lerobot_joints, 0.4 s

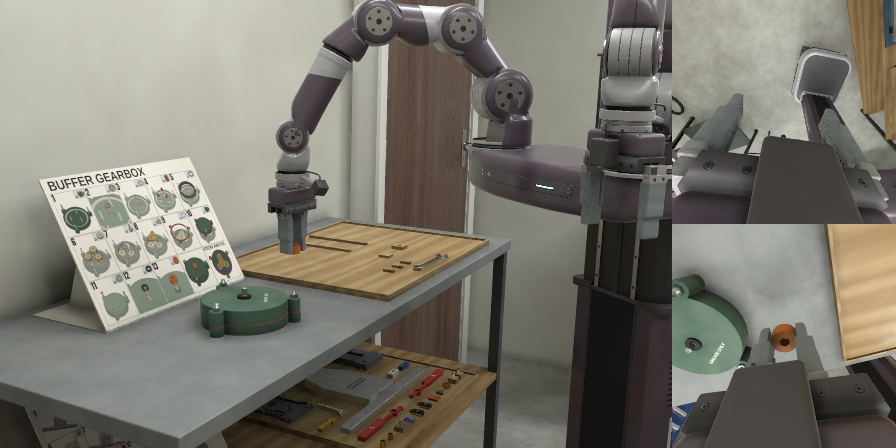R joints 18 37 36 77 -1 29 45, 457 -322 113, -1 0 -100, -89 -45 1, 28. L joints 39 1 17 134 0 28 -39, 248 341 274, 0 0 -100, 0 -100 0, 94. Torso joints 858. Base. Camera 1041 1134 483, -41 -89 -20, -91 42 1
{"right_j1.pos": 18.5, "right_j2.pos": 37.5, "right_j3.pos": 36.5, "right_j4.pos": 77.1, "right_j5.pos": -0.5, "right_j6.pos": 29.4, "right_j7.pos": 45.0, "right_grip.pos": 30, "left_j1.pos": 39.1, "left_j2.pos": 0.6, "left_j3.pos": 17.2, "left_j4.pos": 134.3, "left_j5.pos": -0.1, "left_j6.pos": 27.9, "left_j7.pos": -39.0, "left_grip.pos": 100, "t1.pos": 857.8, "forward.pos": 0.0, "left.pos": 0.0, "turn_left.pos": 0.0}

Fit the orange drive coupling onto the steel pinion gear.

{"right_j1.pos": 9.0, "right_j2.pos": 49.5, "right_j3.pos": 27.1, "right_j4.pos": 62.3, "right_j5.pos": 0.3, "right_j6.pos": 40.9, "right_j7.pos": 54.7, "right_grip.pos": 2, "left_j1.pos": 39.2, "left_j2.pos": 0.6, "left_j3.pos": 17.2, "left_j4.pos": 134.3, "left_j5.pos": 0.0, "left_j6.pos": 27.9, "left_j7.pos": -39.2, "left_grip.pos": 100, "t1.pos": 857.8, "forward.pos": 0.0, "left.pos": 0.1, "turn_left.pos": 0.0}
